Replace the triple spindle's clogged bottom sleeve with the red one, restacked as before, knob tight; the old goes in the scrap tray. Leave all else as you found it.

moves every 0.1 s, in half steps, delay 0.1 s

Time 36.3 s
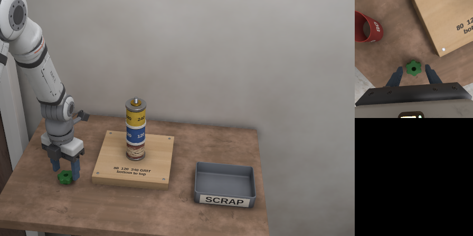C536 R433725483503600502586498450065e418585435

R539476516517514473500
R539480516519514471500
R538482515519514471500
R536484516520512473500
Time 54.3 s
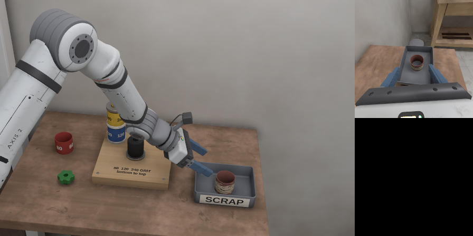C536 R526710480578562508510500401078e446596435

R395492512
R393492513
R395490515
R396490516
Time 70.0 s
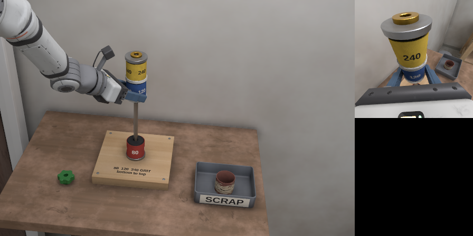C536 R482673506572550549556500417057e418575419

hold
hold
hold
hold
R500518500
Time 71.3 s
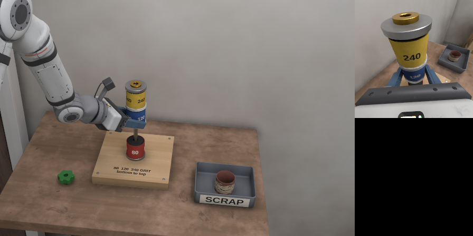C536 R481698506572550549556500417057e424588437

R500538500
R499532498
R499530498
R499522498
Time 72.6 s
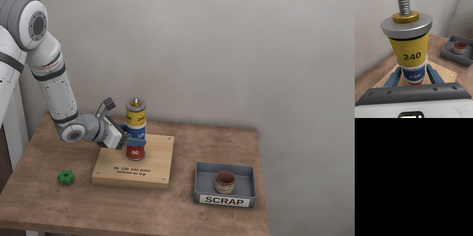C536 R481710506572550548556500417073e427595444

hold
hold
hold
R475496483500500500507
R451496466498500501491
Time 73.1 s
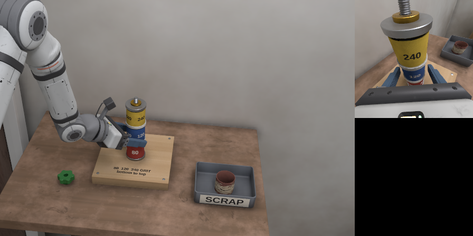C536 R480710505572550548556500417074e426594443

R436500463487498507500
R437508464475496513500
R442514471470494517500
R448516473469494518500
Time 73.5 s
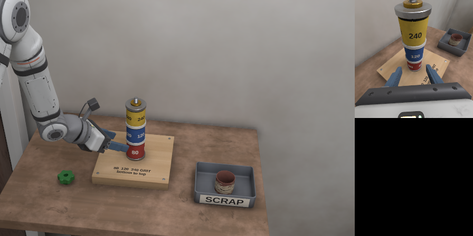C536 R466711497566562542559492419064e419588439

R454516477467492519500
R453514480468492521500
R453514480471492521500
R453514480472490523500
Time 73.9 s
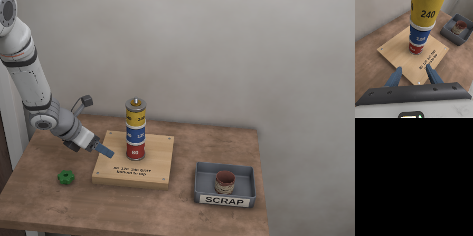C536 R456714493553579529565483426064e415584435

R455514478473488524500
R453514480476486528500
R454512481478486528500
R456512480480486530500
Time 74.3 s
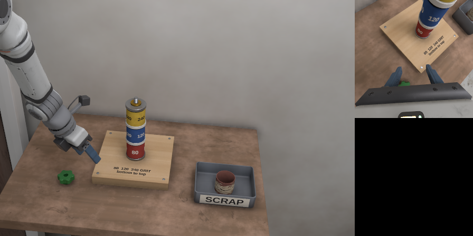C536 R446717489535592518575484435064e415582432

R458512479480486530500
R457510482481484529500
R457510482482484530500
R458510483484486529500
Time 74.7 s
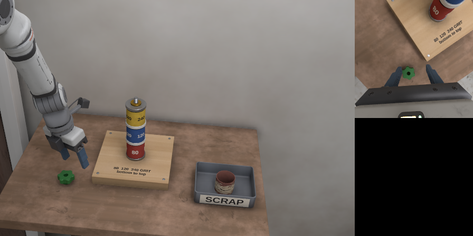C536 R437719485513599507584493446064e417583432

R468506486486490522500
R476504490490492517500
hold
R496500498
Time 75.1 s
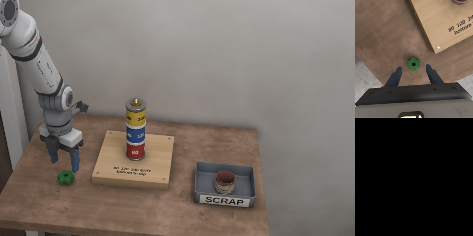C536 R432721483500600500587500451064e418584433

hold
hold
R502524499500500500497
R503548500
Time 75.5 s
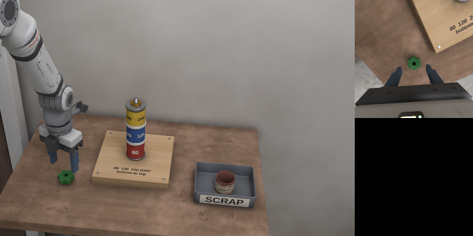C536 R432722482500600501587500451063e418584435

R501554502
R500544500
R499524498500500500500
R500508500
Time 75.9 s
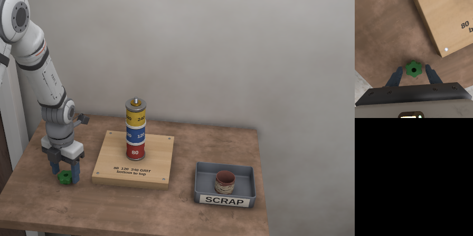C536 R432732482500600500587500451061e420590441

hold
hold
R500500500500500500472
hold
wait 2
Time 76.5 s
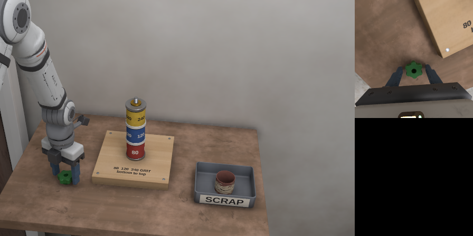C536 R432732483500600500587500451055e420590441

hold
hold
hold
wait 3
R502470499
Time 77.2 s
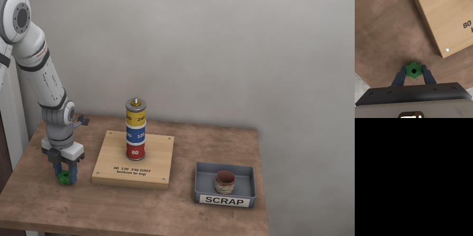C536 R432732483500600500587500451042e420590441

R502438499
R499412498
R499400498
R500394500
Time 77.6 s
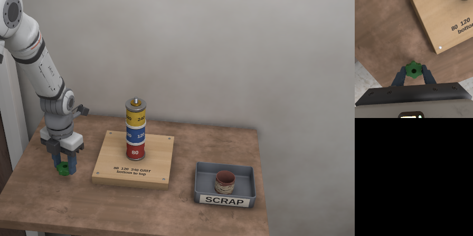C536 R432718482500600500587500451042e417581429

R503392500
R508394504500502500500
R519396509498504501500
R535402517498506501500
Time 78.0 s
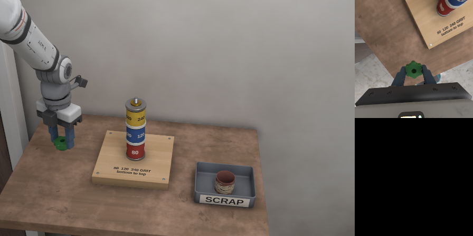C536 R433694483500600501587500450042e414573415

R549412524500508500500
R565428532500510500500
R579442537500512500500
R588458543499514498500
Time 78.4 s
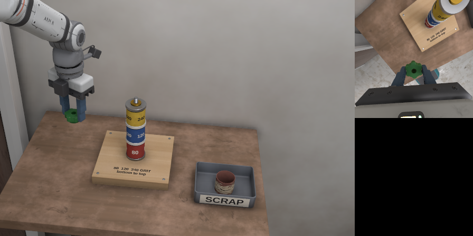C536 R445677489499600500583501445042e417572413

R592470545499514498500
R593478546500514500500
R594480545502514499500
R589482541502514499500
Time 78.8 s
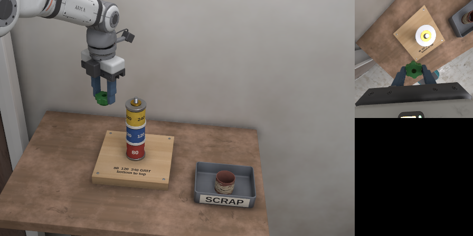C536 R465670498499600500577500436042e427579422

R579486537502514499500
R554502527500510500500
R531516515
R511514505
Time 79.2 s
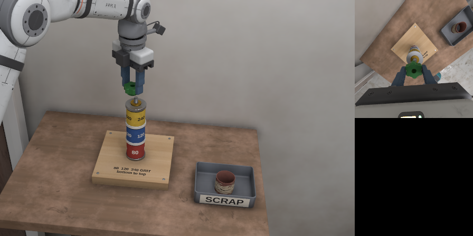C536 R479669505499600500571500430042e434585429

R503506500
hold
hold
R499500498
R499504498
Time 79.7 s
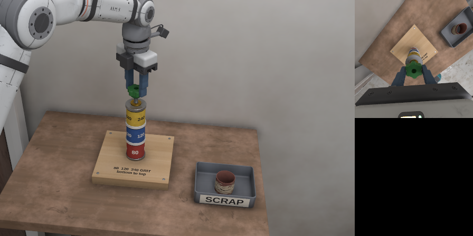C536 R480671506500600500571500430042e434585429

R499508498
R500510500
R500510500
R500510500
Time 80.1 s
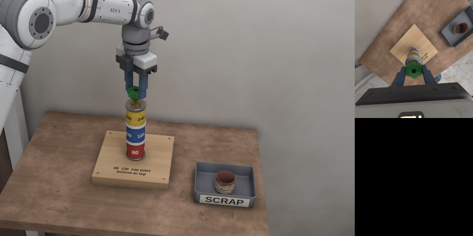C536 R480673505500600500571500430042e434586429

R500510500
R500508500
R500506500
R499504498500502500500
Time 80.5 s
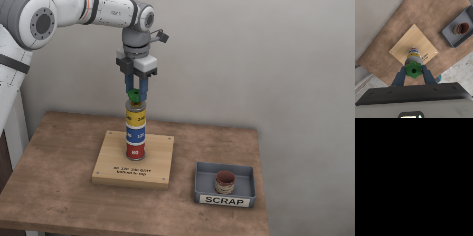C536 R480674506500600500571500430042e435586430

hold
R499504498500500500500
hold
R499504498500512500500
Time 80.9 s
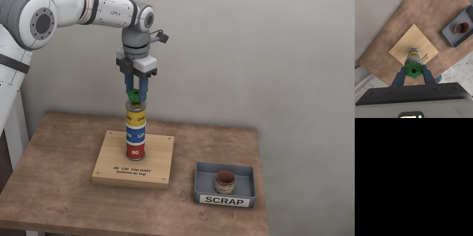C536 R480674505500600500571500429042e435586430

R499504498500534500500
R500504500500564500500
R500504500500596500500
R500504500500614500500
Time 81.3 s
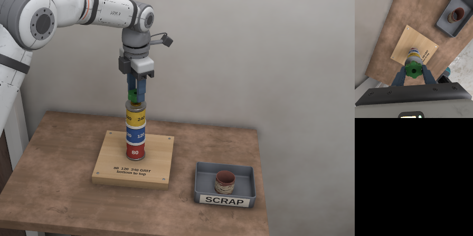C536 R480674505500600500533500406042e435586430

R500504500500620500500
R500504500500620500500
R500504500500620500500
R500504500500620500500
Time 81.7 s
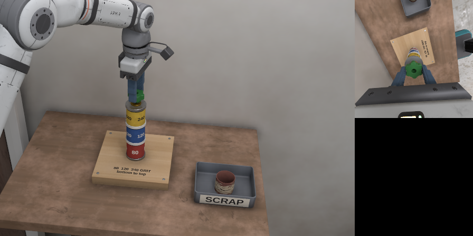C536 R480675505500600500448500414042e435586430

R500504500500620500500
R500504500500622500500
R500504500500622500500
R500504500500620500500
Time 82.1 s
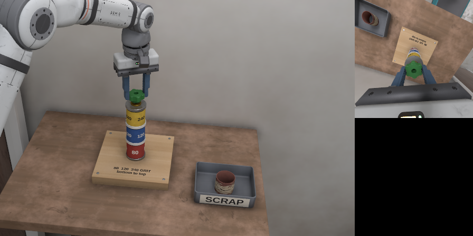C536 R480675505500600500401500487042e435586430

R500504500500620500500
R500504500500620500500
R500504500500620500500
R500504500500620500500
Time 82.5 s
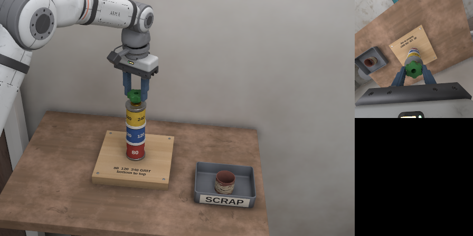C536 R480675505500600500427500568042e435586430

R499504498500622500500
R499504498500622500500
R499504498500620500500
R499504498500620500500
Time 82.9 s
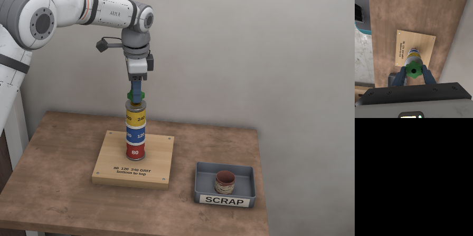C536 R480675505500600500507500600042e434586430

R499504498500620500500
R499504498500620500500
R499504498500620500500
R499504498500622500500
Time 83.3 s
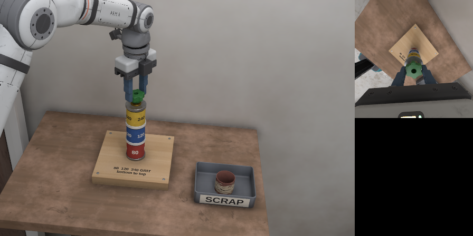C536 R480675506500600500582500558042e435586430

R499504498500622500500
R499504498500610500500
R499504498500590500500
R499504498500560500513
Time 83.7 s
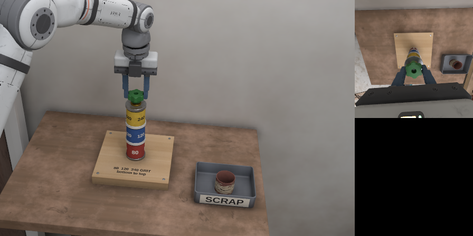C536 R480675506500600500598500483042e435586430

R499504498500528500500
hold
R500500500
hold
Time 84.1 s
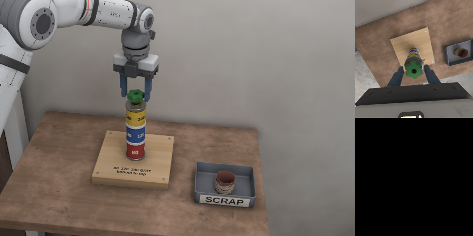C536 R480675505500600500596500471055e435586430

hold
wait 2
R500500500500450500500
R500500500500402500500
R500500500500382500500
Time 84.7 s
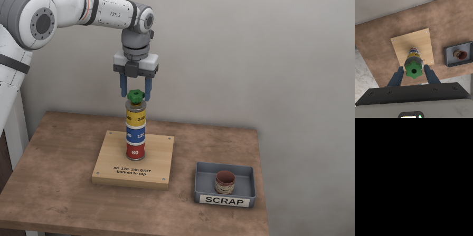C536 R480675505500600500600500495055e435586430

R500500500500380500500
R500498500500380500500
R500498500500382500500
R500498500500382500500
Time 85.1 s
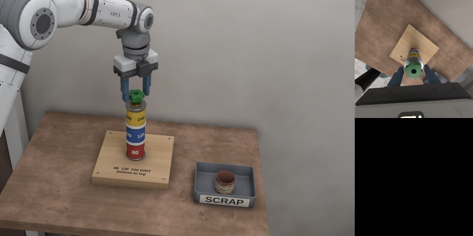C536 R480675506500600500567500574055e435586430

R500500500500380500500
R500500500500380500500
R499500498500382500500
R499498498500382500500
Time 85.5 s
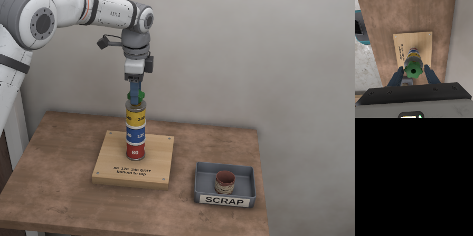C536 R480675506500600500484500599055e435586430

R502498499500380500500
R502500499500380500500
R500500500500380500500
R500498500500380500500
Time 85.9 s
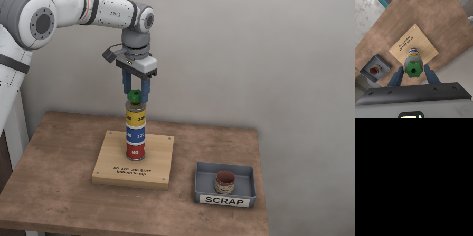C536 R480675505500600500413500550055e435586430

R500498500500382500500
R500500500500382500500
R500500500500380500500
R500500500502380499500
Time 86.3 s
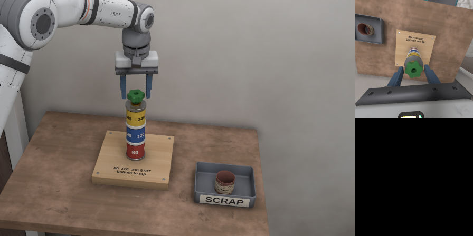C536 R480675506499600500407500464055e435586430

R500500500502382499500
R499498498499382498500
R500498500499382498500
R500500500500390500500
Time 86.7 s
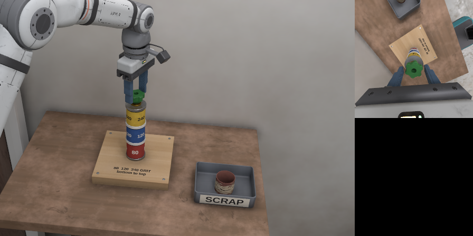C536 R480675505500600500469500405055e434586430

R500500500500406500478
R500500500500444500500
R500500500500480500500
hold
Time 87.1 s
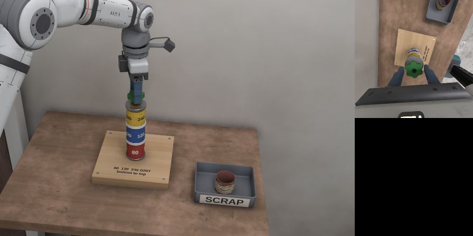C536 R480675506500600500524500403045e435586430

hold
hold
R500498500500508500500
R500498500500550500500
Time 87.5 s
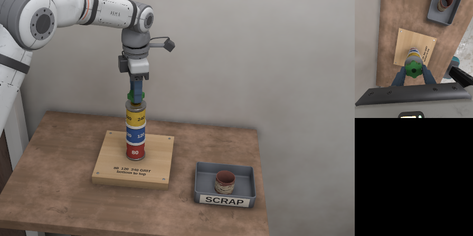C536 R480675505500600500523500403042e435586430

R500498500502594499500
R500498500500616500500
R500498500500620500500
R500498500502620499500
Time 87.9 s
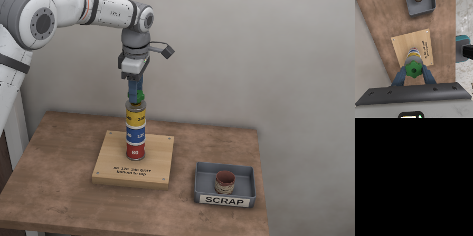C536 R480675505500600500457500410042e435586430

R500498500500618500500
R500498500500618500500
R500498500502620499500
R500498500500620500500
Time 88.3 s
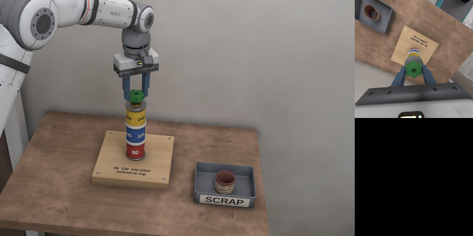C536 R480675506500600500403500477042e435586430

R500498500500620500500
R499498498500620500500
R499498498500620500500
R499498498500620500500
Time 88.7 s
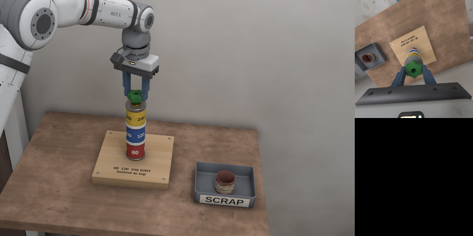C536 R480675505500600500421500561042e435586430

R499498498500618500500
R499498498500618500500
R499498498500620500500
R498498501500620500500
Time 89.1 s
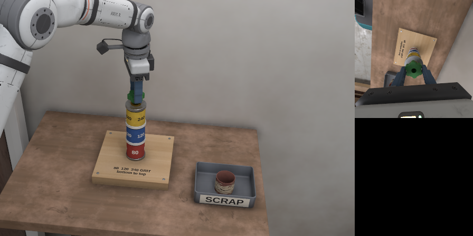C536 R480675505500600500497500600042e435586430

R498498501500620500500
R498498501500620500500
R498498501500620500500
R498498501500618500500
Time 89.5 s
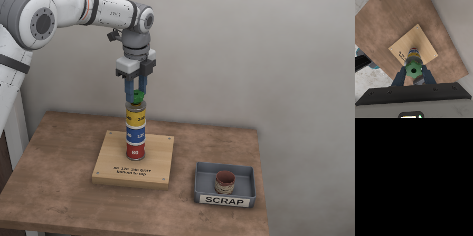C536 R480675505500600500583500556042e435586430

R498498501500616500500
R498498501500610500500
R498498501500594500513
R500498500500556500500
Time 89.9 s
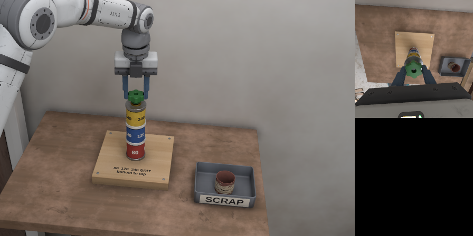C536 R480675505500600500599500487042e435586430

R500498500500520500500
R500500500
hold
hold
